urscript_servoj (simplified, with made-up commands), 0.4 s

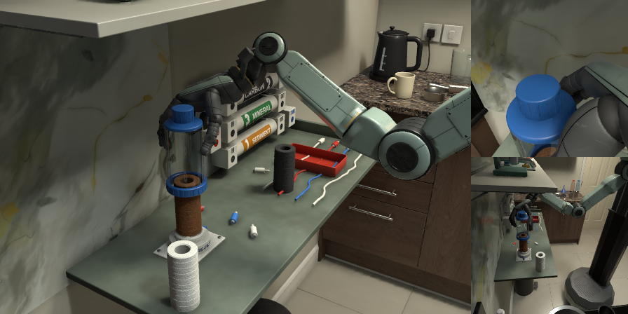R joints 26 38 82 39 -84 10, 772 -134 252, 15 62 -77, 97 -23 0, 70, tips 19 11 149, 31 100 150, 8 101 150, -14 51 67. Torso joints 759. Camera 511 745 646, 16 -89 -42, -98 -17 0
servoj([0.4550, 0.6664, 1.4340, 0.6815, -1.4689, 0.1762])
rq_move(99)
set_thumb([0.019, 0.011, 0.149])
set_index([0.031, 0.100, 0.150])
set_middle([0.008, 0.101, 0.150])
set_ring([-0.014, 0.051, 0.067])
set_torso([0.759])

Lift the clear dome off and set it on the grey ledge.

servoj([0.4276, 0.5681, 1.7379, 0.5200, -1.5295, 0.4487])
rq_move(132)
set_thumb([0.021, 0.038, 0.146])
set_index([0.030, 0.087, 0.149])
set_middle([0.008, 0.089, 0.148])
set_ring([-0.013, 0.051, 0.068])
